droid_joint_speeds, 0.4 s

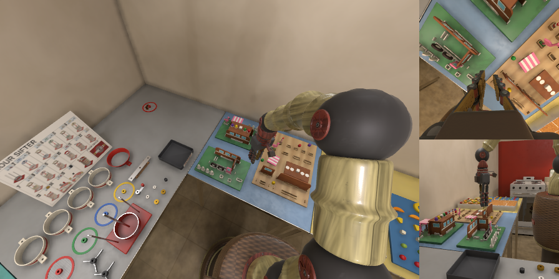R joints -8 10 32 101 1 37 -23, 534 70 158, 0 1 -100, 50 -86 0, 20. Torso joints 273. Base. Camera 49 208 935, 57 12 -81, 21 -98 0

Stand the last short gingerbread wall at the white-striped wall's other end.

[0.17, -0.01, 0.01, 0.01, 0.00, -0.01, -0.87, 0.85, 0.000, 0.000, 0.000, 0.000]
